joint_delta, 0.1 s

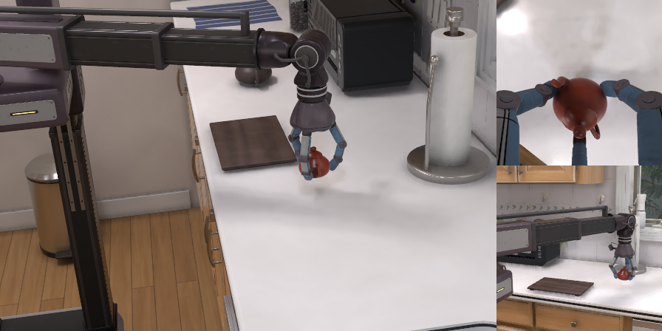R joints -65 188 178 0 -90 35, 396 727 62, 0 0 -100, 87 50 0, 56, tips 0 -35 146, 31 18 147, -32 19 146. Torso joints 742. Camera 1901 429 819, -89 10 -44, 14 99 -6

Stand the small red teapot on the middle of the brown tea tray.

R479486486500500521485t500512496i486491496m513492496
